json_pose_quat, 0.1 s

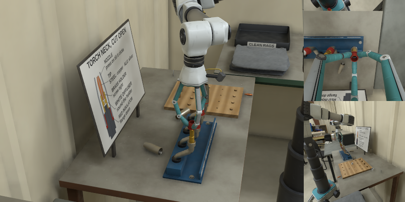R 467 28 194, 1 2 -100, 86 51 1, 17, tips 0 -14 199, 12 8 199, -13 8 199. Base. Camera 831 1052 869, -20 -86 -48, -97 24 -2
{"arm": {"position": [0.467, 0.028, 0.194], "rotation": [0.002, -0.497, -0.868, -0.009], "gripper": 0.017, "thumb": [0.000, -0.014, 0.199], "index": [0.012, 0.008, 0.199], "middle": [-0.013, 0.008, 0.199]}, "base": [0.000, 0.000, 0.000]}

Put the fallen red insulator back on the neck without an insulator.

{"arm": {"position": [0.468, 0.028, 0.188], "rotation": [-0.001, -0.497, -0.868, -0.009], "gripper": 0.002, "thumb": [0.000, -0.004, 0.196], "index": [-0.002, -0.001, 0.194], "middle": [0.000, -0.001, 0.195]}}
